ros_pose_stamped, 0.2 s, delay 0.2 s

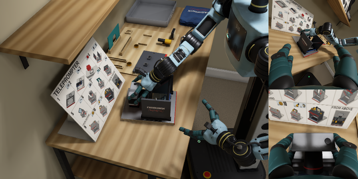R 534 12 96, 66 -13 -74, -19 -98 0, 94, tips 19 -54 131, 19 56 132, -19 55 131, -19 -55 132. L 312 293 215, 48 -85 -20, -68 -51 53, 112, tips 19 66 131, 19 -66 131, -19 -66 131, -19 66 131. Base. Camera 521 958 1024, 1 -72 -69, -100 3 -5
right_pose: {position: {x: 0.5345, y: 0.0120, z: 0.0957}, orientation: {x: 0.929, y: -0.089, z: 0.357, w: 0.035}}
right_gripper: {position: 0.0938}
right_thumb: {thumb_x: 0.0193, thumb_y: -0.0543, thumb_z: 0.1314}
right_index: {index_x: 0.0186, index_y: 0.0556, index_z: 0.1318}
right_middle: {middle_x: -0.0186, middle_y: 0.0553, middle_z: 0.1315}
right_ring: {ring_x: -0.0186, ring_y: -0.0547, ring_z: 0.1318}
left_pose: {position: {x: 0.3115, y: 0.2925, z: 0.2147}, orientation: {x: 0.751, y: -0.186, z: 0.436, w: 0.460}}
left_gripper: {position: 0.1117}
left_thumb: {thumb_x: 0.0186, thumb_y: 0.0661, thumb_z: 0.1308}
left_index: {index_x: 0.0186, index_y: -0.0661, index_z: 0.1310}
left_middle: {middle_x: -0.0186, middle_y: -0.0664, middle_z: 0.1311}
left_ring: {ring_x: -0.0186, ring_y: 0.0656, ring_z: 0.1310}
base: {forward: 0.0000, left: 0.0000, turn_left: 0.000}

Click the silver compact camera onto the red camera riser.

right_pose: {position: {x: 0.5361, y: 0.0111, z: 0.0850}, orientation: {x: 0.932, y: -0.089, z: 0.351, w: 0.035}}
right_gripper: {position: 0.0792}
right_thumb: {thumb_x: 0.0197, thumb_y: -0.0194, thumb_z: 0.1304}
right_index: {index_x: 0.0176, index_y: 0.0005, index_z: 0.1248}
right_middle: {middle_x: -0.0196, middle_y: 0.0003, middle_z: 0.1235}
right_ring: {ring_x: -0.0196, ring_y: 0.0002, ring_z: 0.1238}
left_pose: {position: {x: 0.3122, y: 0.2927, z: 0.2147}, orientation: {x: 0.751, y: -0.186, z: 0.435, w: 0.460}}
left_index: {index_x: 0.0186, index_y: -0.0663, index_z: 0.1309}
left_ring: {ring_x: -0.0186, ring_y: 0.0650, ring_z: 0.1311}
base: {forward: 0.0001, left: 0.0000, turn_left: 0.000}
